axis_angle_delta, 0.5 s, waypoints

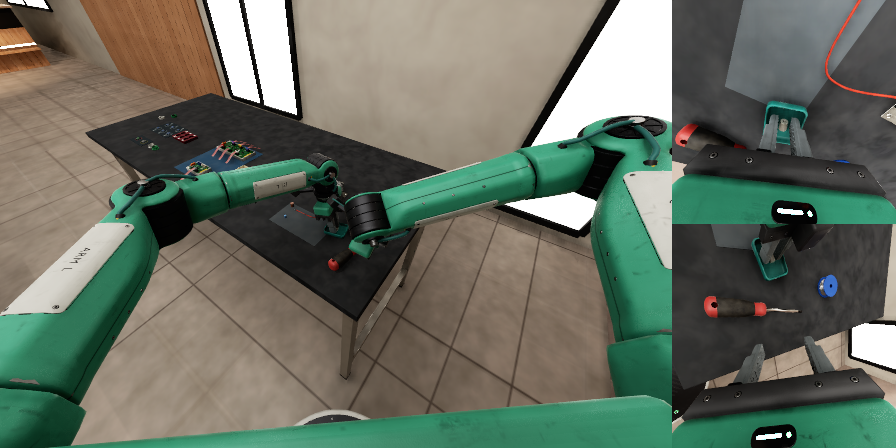R 540 -126 109, 49 -21 -85, 68 -51 52, 60. L 678 -38 20, -6 -16 -99, 92 -39 1, 18. Camera 137 -6 582, 70 -5 -71, -7 -100 0

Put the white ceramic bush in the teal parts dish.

right position: 0.0 0.0 0.0
left position: 0.3 0.5 5.4
